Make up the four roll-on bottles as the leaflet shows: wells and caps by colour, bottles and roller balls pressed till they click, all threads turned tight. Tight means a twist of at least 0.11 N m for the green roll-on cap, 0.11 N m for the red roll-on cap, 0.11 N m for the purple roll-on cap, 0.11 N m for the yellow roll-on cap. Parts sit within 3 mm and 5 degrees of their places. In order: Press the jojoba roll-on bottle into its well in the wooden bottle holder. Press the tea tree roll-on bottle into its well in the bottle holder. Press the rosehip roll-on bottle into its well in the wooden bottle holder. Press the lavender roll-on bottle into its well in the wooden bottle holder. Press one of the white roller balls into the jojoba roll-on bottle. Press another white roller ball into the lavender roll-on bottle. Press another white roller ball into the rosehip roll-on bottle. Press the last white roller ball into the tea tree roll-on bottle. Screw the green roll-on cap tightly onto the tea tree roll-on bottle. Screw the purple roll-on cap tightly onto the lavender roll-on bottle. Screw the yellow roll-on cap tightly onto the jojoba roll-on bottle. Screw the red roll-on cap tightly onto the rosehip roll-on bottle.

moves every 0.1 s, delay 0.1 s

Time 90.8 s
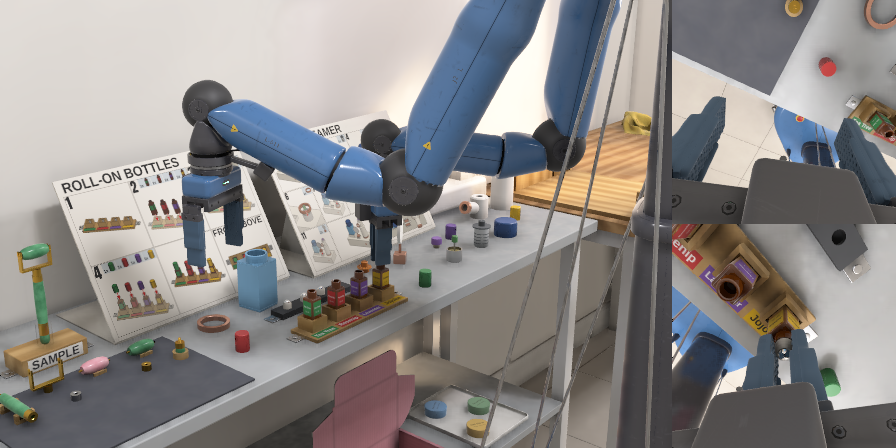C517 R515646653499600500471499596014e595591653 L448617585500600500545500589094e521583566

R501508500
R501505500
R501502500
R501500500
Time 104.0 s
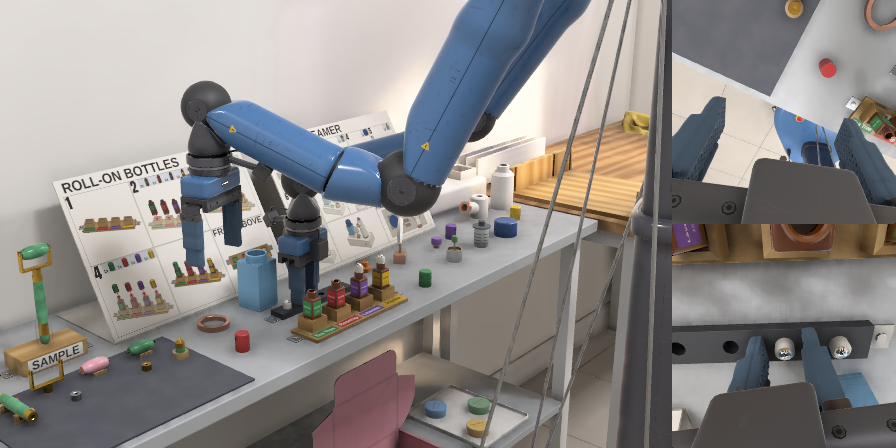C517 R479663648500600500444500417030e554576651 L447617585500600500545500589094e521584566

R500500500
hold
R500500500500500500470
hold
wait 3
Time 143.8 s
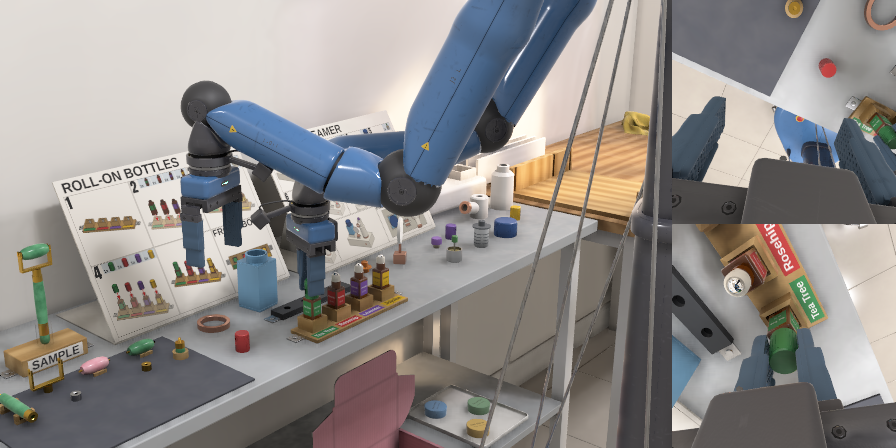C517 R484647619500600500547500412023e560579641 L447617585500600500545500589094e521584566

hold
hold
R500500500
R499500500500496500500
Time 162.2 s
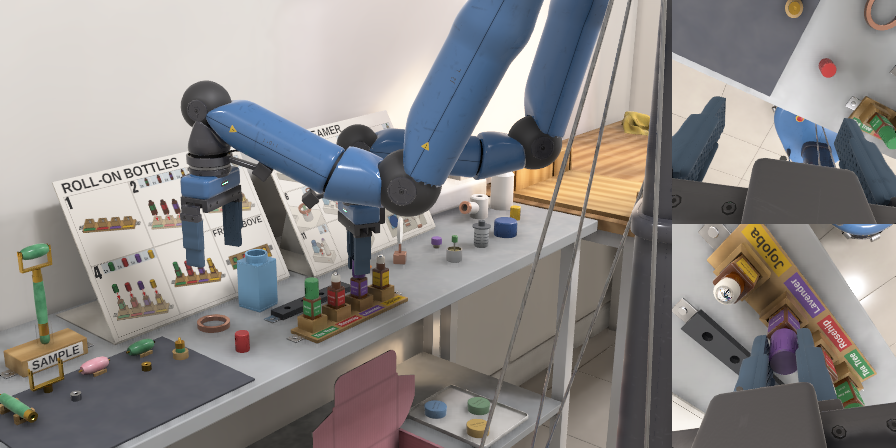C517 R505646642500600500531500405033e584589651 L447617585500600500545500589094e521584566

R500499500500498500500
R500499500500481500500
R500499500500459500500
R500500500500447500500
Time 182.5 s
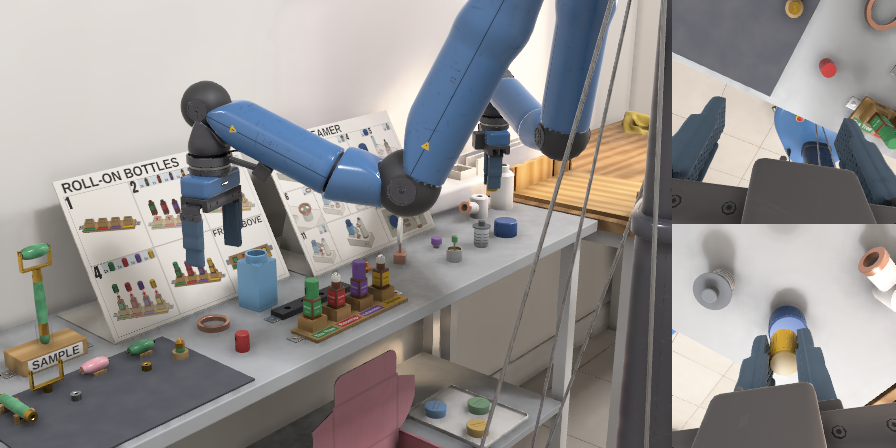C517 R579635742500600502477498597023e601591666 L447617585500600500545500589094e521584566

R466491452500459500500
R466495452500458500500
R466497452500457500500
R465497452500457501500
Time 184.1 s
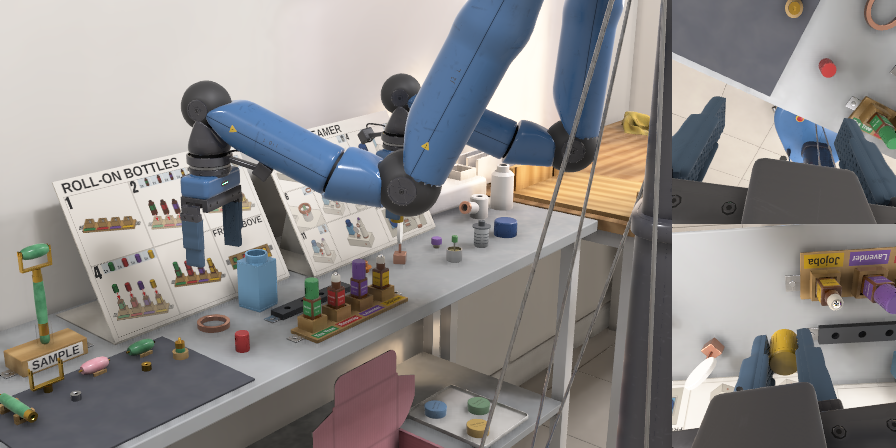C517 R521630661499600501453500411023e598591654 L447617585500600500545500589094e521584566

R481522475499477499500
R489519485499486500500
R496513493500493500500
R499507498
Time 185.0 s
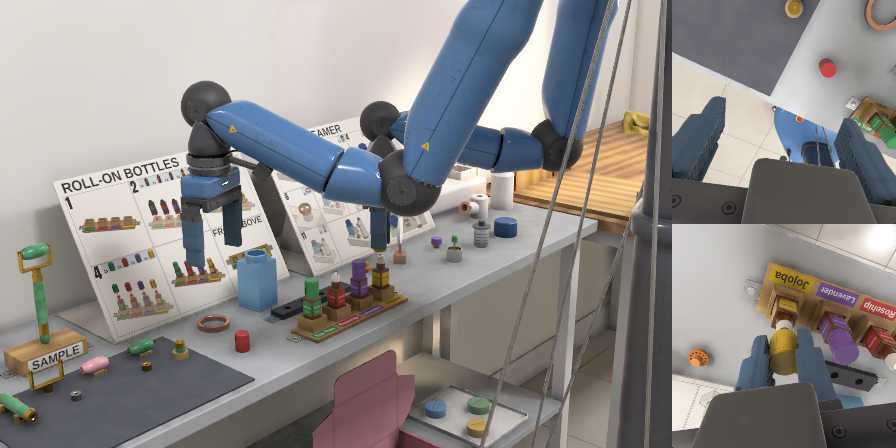C517 R515638653500600501476501403023e594591653 L447617585500600500545500589094e521584566

R500507500
R500510500
R500511500
R500511500
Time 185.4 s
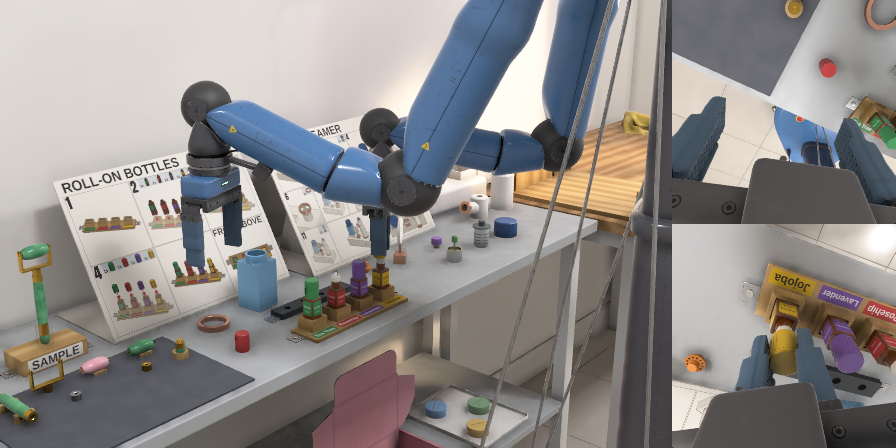C517 R515642653500600500476501403023e595591653 L447617585500600500545500589094e521584566

R500509500
R500507500499504500500
R500505500499523500500
R500505500500544500500
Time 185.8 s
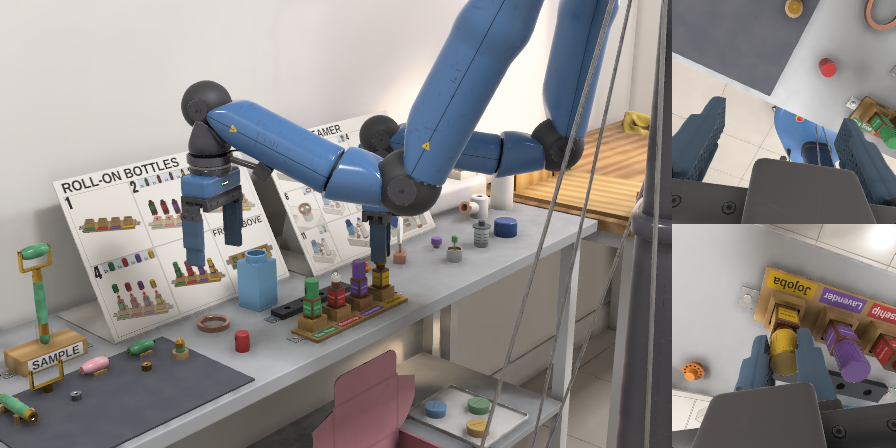C517 R515645653500600500462500408023e595591653 L447617585500600500545500589094e521584566

R500502501501553500500
R499500501500555500500
R499500501500555500500
R500500501500555500500
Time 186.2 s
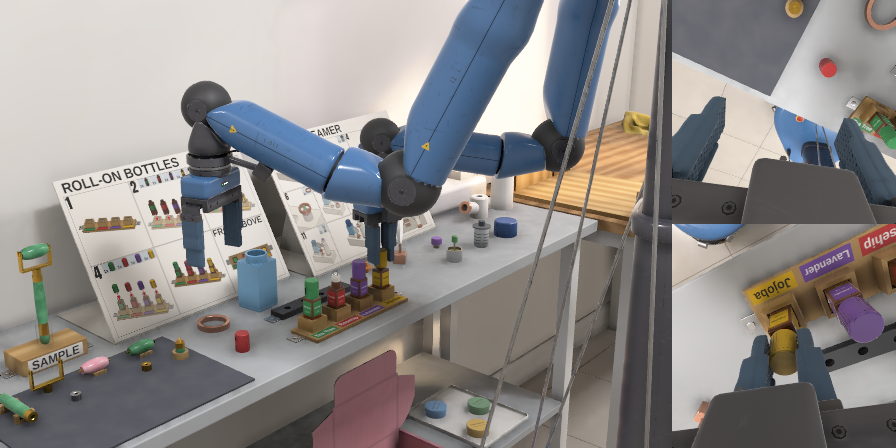C517 R515646653500600500407500464023e595591653 L447617585500600500545500589094e521584566

R500500501500556500500
R500500501500555500500
R500500501500555500500
R500500501500555500500
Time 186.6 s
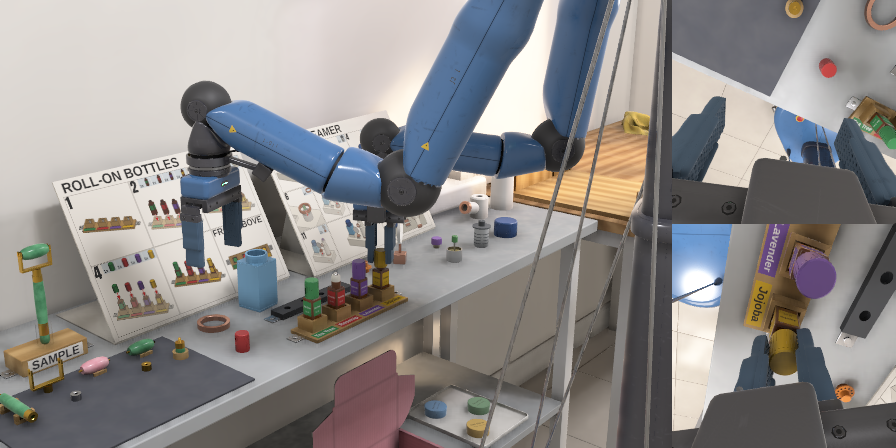C517 R515646653500600500411500545023e595591653 L447617585500600500545500589094e521584566

R500500501500555500500
R500500500500555500500
R500500500500555500500
R500500500500555500500
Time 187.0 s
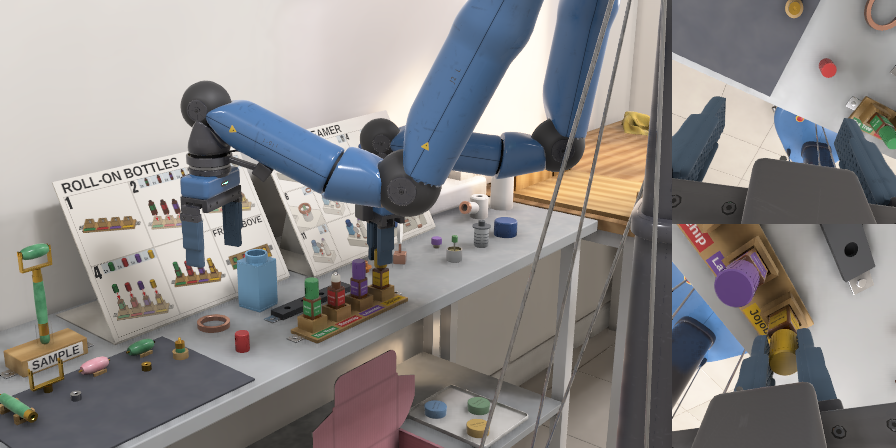C517 R515646653500600500473500596023e595591653 L447617585500600500545500589094e521584566

R500500500500556500500
R501500500500556500500
R500500500500555500500
R500500500500555500500
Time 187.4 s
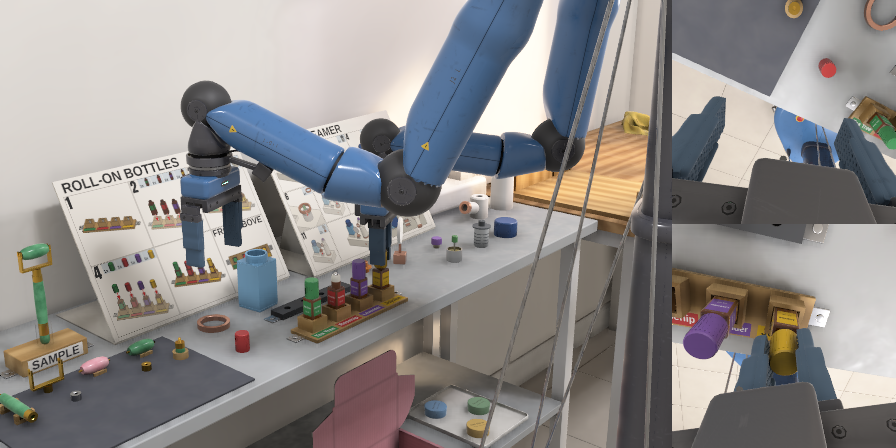C517 R515646653500600500553500585023e595591653 L447617586500600500545500589094e521584566

R500500500500555500500
R500500500500555500500
R500500499500555500500
R500500499500555500500
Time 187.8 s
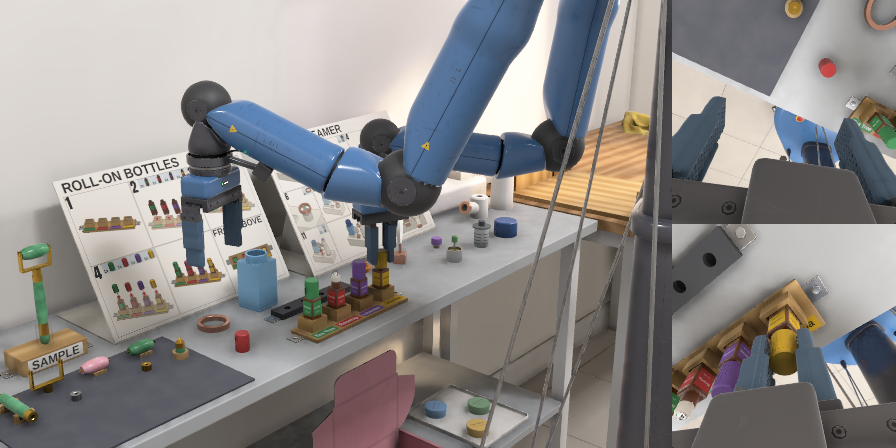C517 R515646654500600500598500517023e595591653 L447617586500600500545500589094e521584566

R500500499500555500500
R500500499500555500500
R499500500500555500500
R499500500500554500500
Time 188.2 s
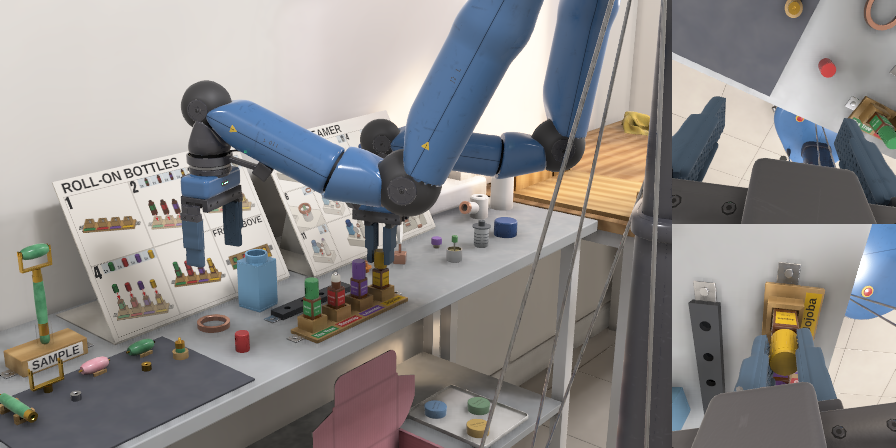C517 R515646654500600500579500439023e595591653 L447617586500600500545500589094e521584566

R499500500500549500500
R499500500500541500500
R499500500500530500500
R499500500500520500500
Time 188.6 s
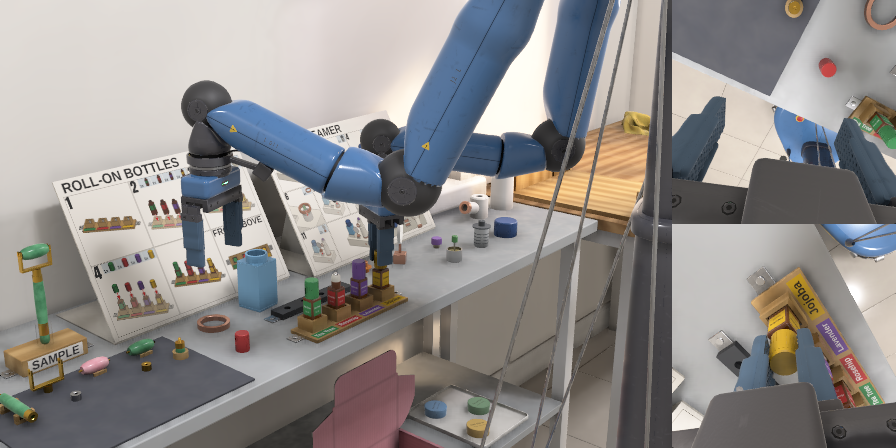C517 R515646653500600500529500404023e595591653 L447617585500600500545500589094e521584566

R499500500500510500500
hold
hold
R499500500500500500510
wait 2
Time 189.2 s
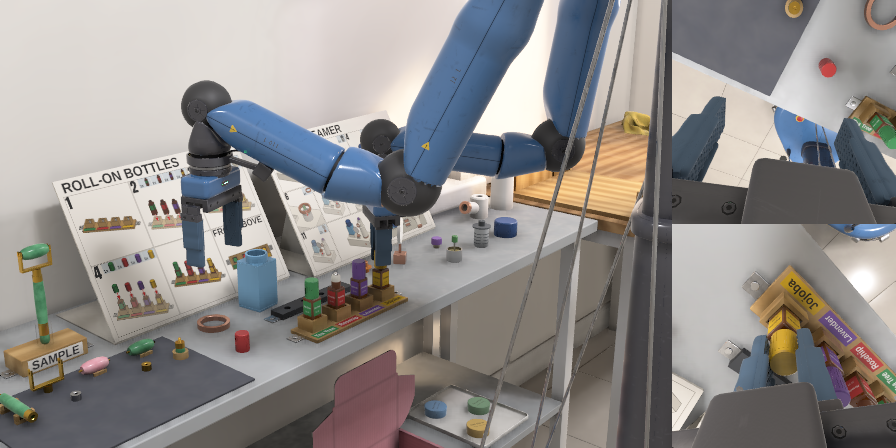C517 R515646653500600500520500402023e595591653 L447617585500600500545500589094e521584566

hold
hold
R500500500
R500500500500496500500
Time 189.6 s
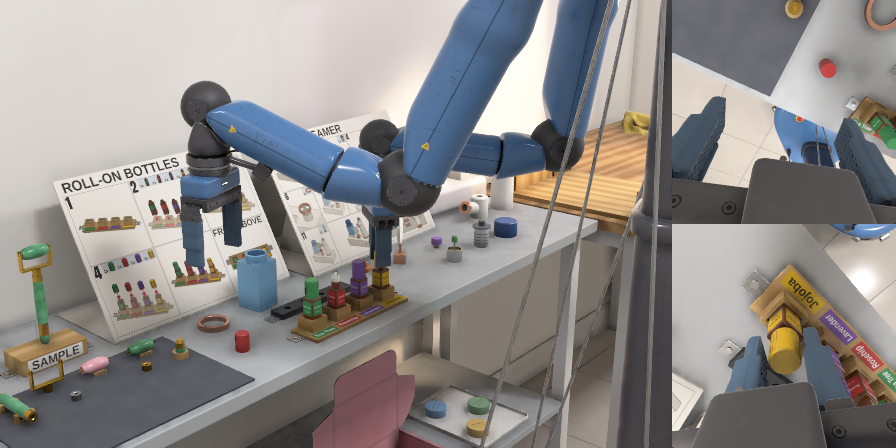C517 R515646653500600500520500402033e595591653 L447617585500600500545500589094e521584566

R500499500500476500500
R501498500500456500500
R501499500500447500500
R500500500500445500500
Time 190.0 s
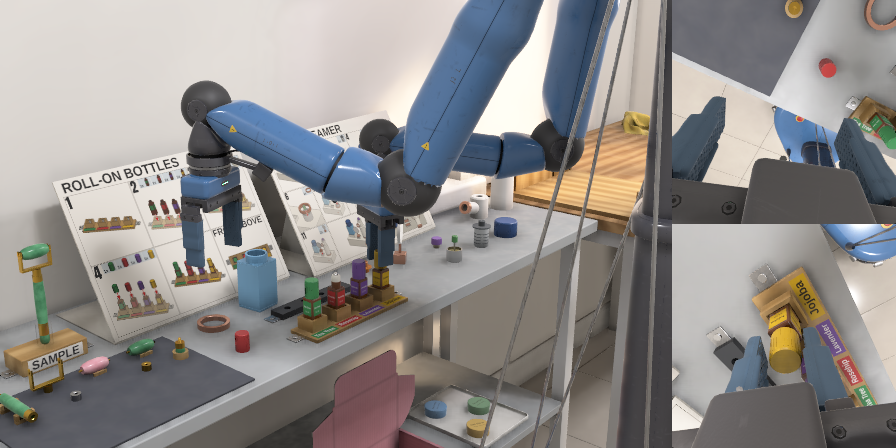C517 R515646653500600500560500420033e595591653 L447617585500600500545500589094e521584566

R500500500500444500500
R500499500500444500500
R500499500500445500500
R500500500500445500500
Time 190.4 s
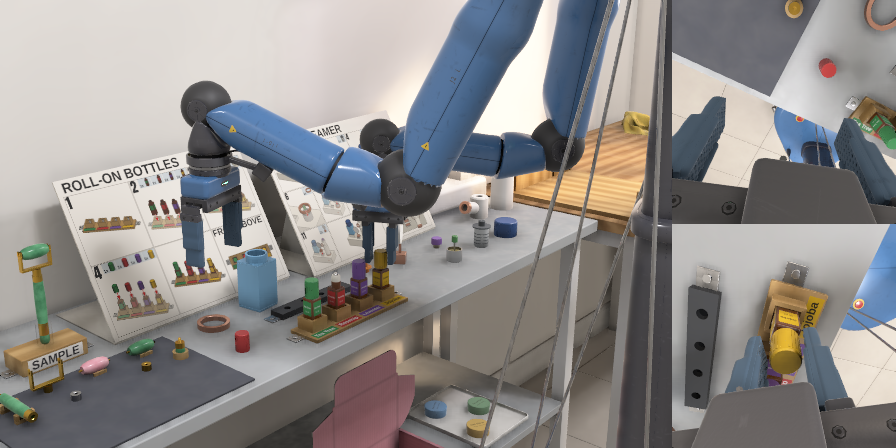C517 R515646653500600500600500492033e595591653 L447617585500600500545500589094e521584566

R500500500500445500500
R501500500500445500500
R501500500500444500500
R500500500500444499500
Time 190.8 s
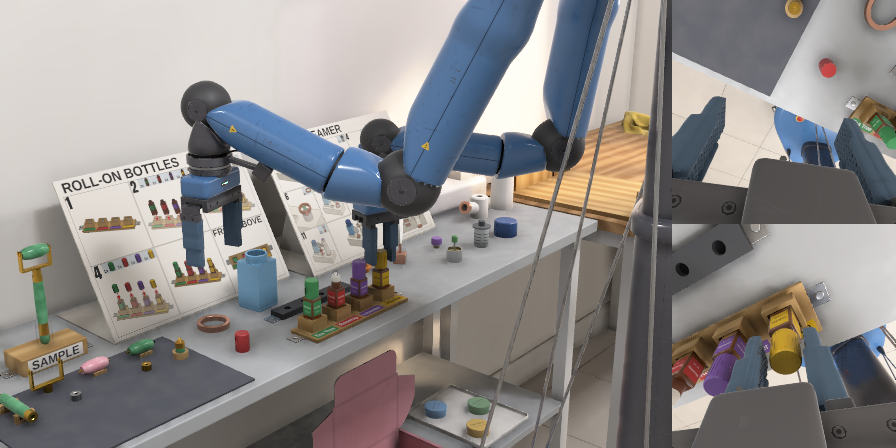C517 R515646653500600500573500568033e595591653 L447617585500600500545500589094e521584566

R500499500500445499500
R500499500500445500500
R500500500500445500500
R500500500500445500500
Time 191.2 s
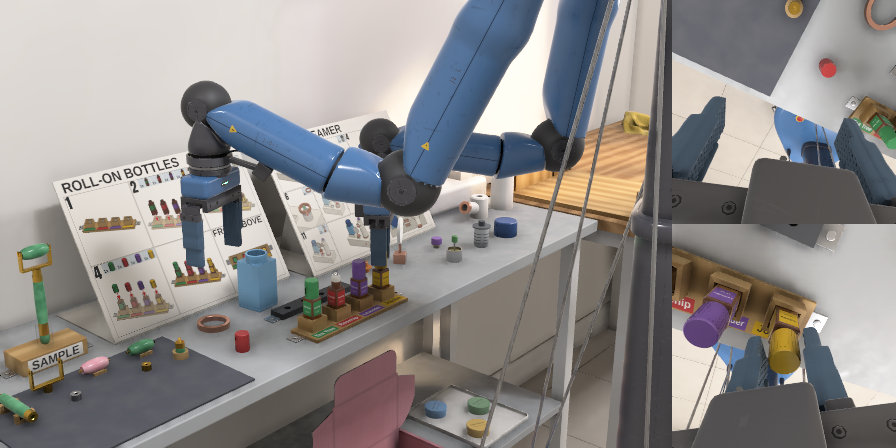C517 R515646654500600500498500600033e595591653 L447617585500600500545500589094e521584566

R500500500500444500500
R500500500500444500500
R500500500500445500500
R500499500500445500500
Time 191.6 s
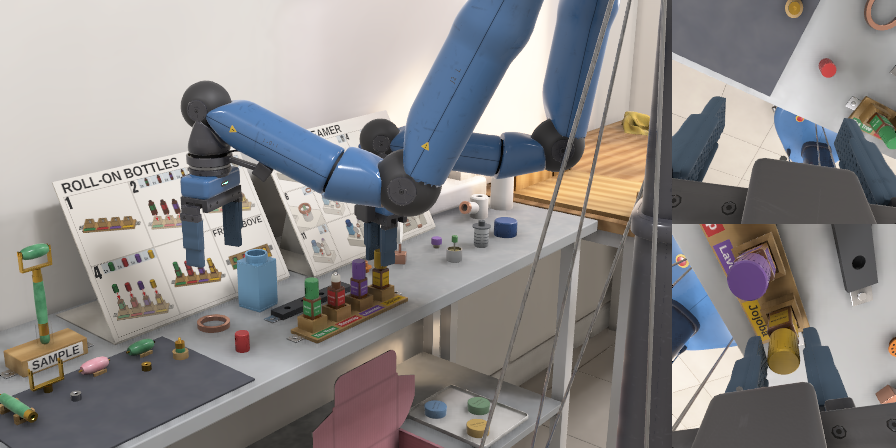C517 R515646654500600500424500565033e595591653 L447617585500600500545500589094e521584566

R500499500500445500500
R500500500500445500500
R500500500500444500500
R501500500500444500500
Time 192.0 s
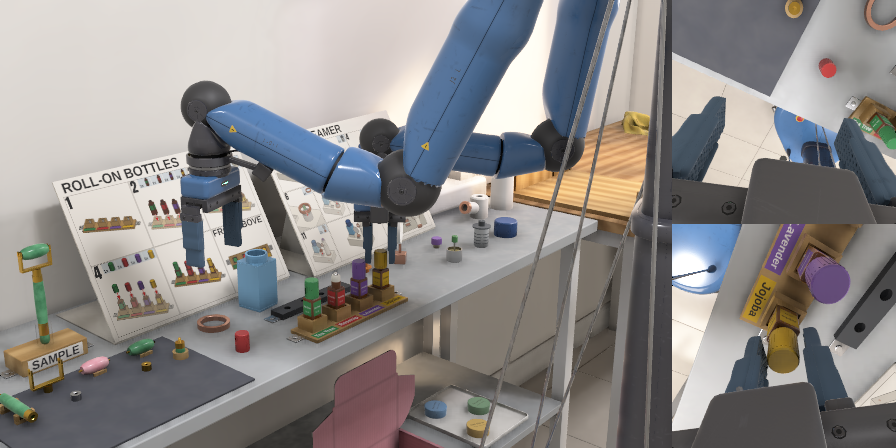C517 R515646654500600500401500488033e595591653 L447617585500600500545500589094e521584566

R501500500500445500500
R500500500500445500500
R500499500500445500500
R500499499500448500500
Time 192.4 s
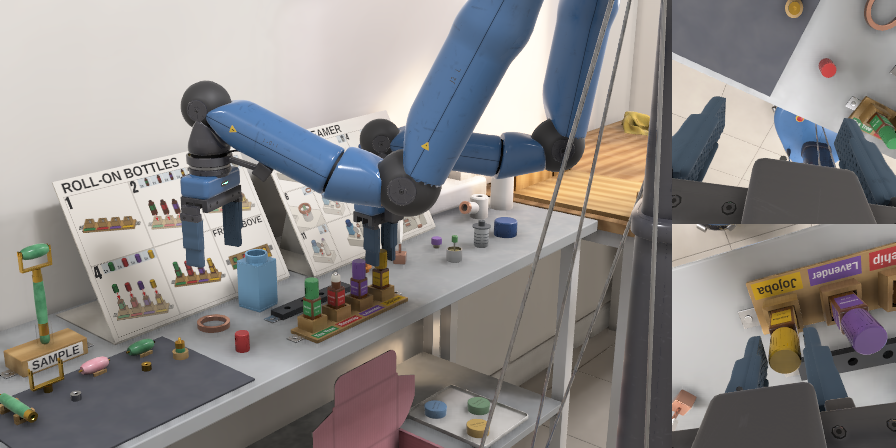C517 R515646654500600500443500418033e595591653 L447617585500600500545500589094e521584566

R500500499500468500500
R500500500500489500500
hold
hold
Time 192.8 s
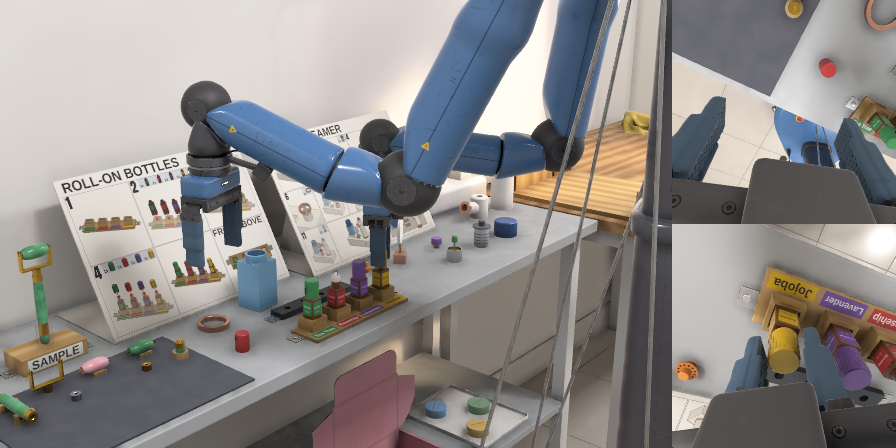C517 R515646653500600500479500402033e595591653 L447617585500600500545500589094e521584566

R500500500500500500467
hold
hold
hold
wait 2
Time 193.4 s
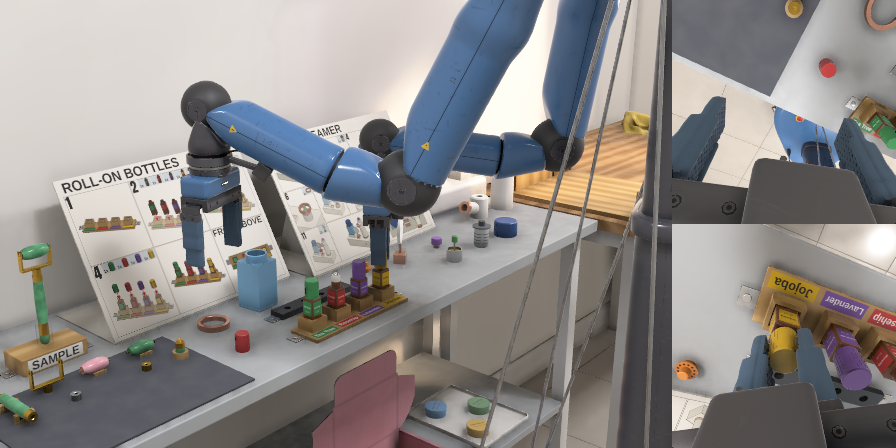C517 R515646653500600500479500402023e595591653 L447617585500600500545500589094e521584566

R501499500500504500500
R501500500500523500500
R501500500500544500500
R501500500500553500500
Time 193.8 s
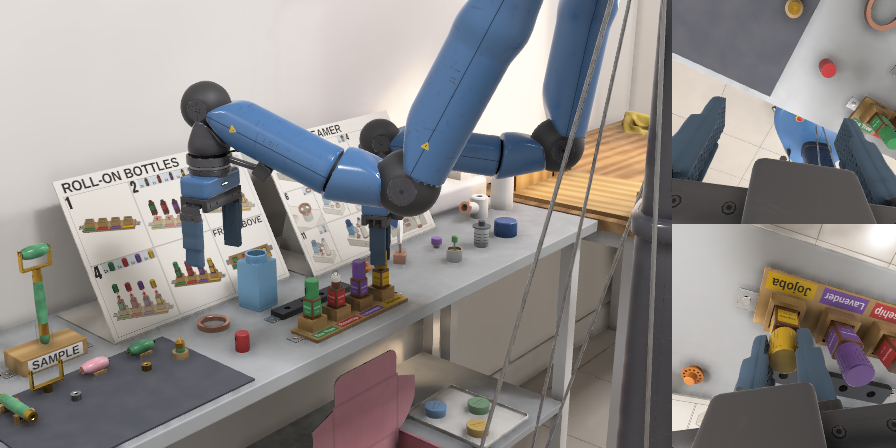C517 R515646653500600500456500410023e595591653 L447617585500600500545500589094e521584566

R501500500500555500500
R501500500500556500500
R500500500500556500500
R500500499500555500500
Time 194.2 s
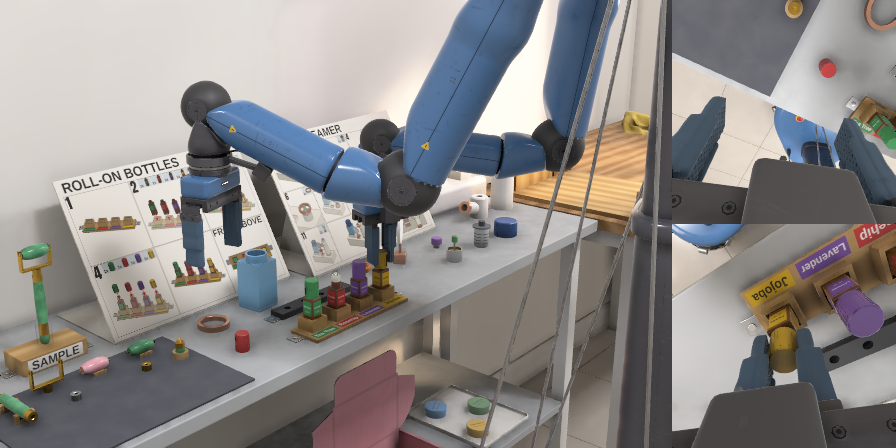C517 R515646654500600500404500472023e595591653 L447617586500600500545500589094e521584566

R500500499500555500500
R500500499500555500500
R500500500500556500500
R500500500500556500500
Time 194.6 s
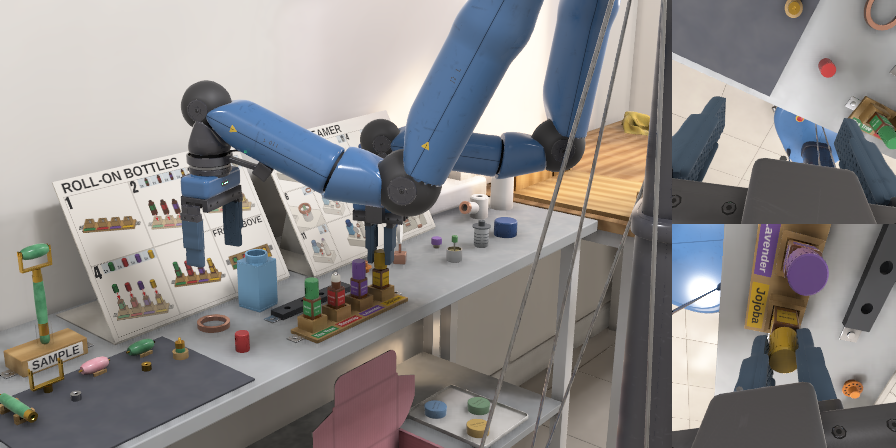C517 R515646654500600500415500552023e595591653 L447617586500600500545500589094e521584566

R500500500500555500500
R499500500500555500500
R499500500500556500500
R499500500500556500500
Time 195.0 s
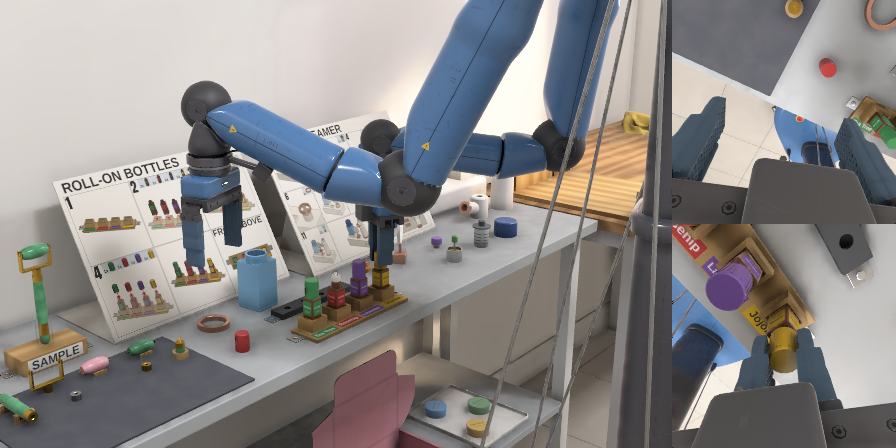C517 R515646653500600500482500598023e595591653 L447617585500600500545500589094e521584566

R499500500500555500500
R499500500500555500500
R499501500500556500500
R499501501500556500500
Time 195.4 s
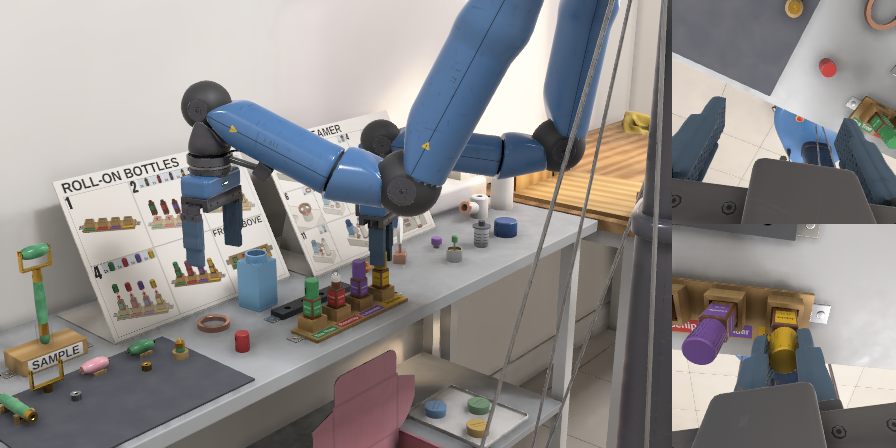C517 R515647653500600500561500579023e595591653 L447617585500600500545500589094e521584566

R499501501500555500500
R500501501500555500500
R500501501500556500500
R500501501500556500500
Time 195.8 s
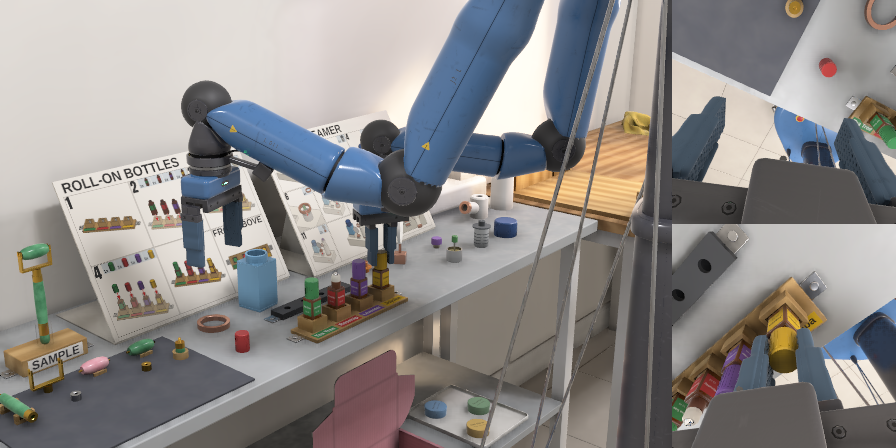C517 R515647653500600500600500508023e595591653 L447617585500600500545500589094e521584566

R500501501500555500500
R500501501500555500500
R500501501500555500500
R500501501500549500500
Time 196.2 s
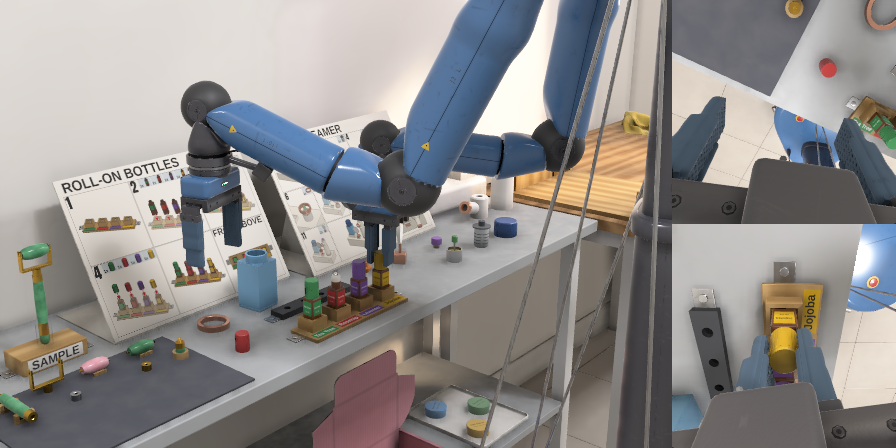C517 R515647653500600500573500431023e595591653 L447617585500600500545500589094e521584566

R501501501500541500500
R501501501500530500500
R501501501500520500500
R501501500500510500500
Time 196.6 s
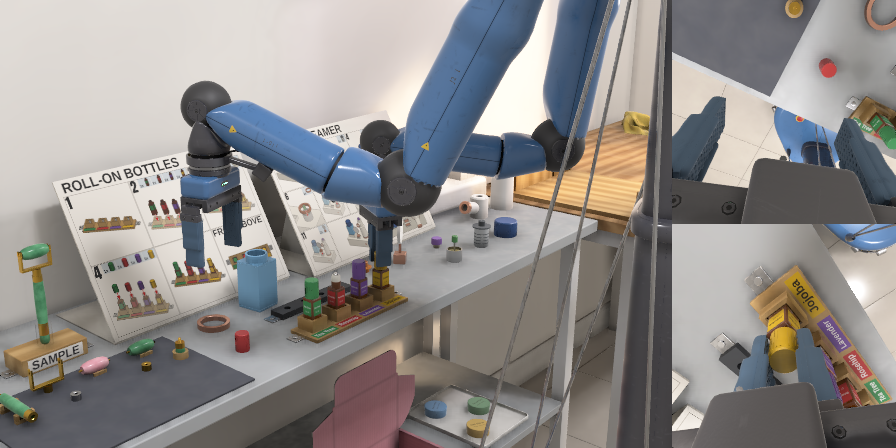C517 R515647653500600500526500403023e595591653 L447617585500600500545500589094e521584566

hold
hold
R501501500500500500510
hold
hold
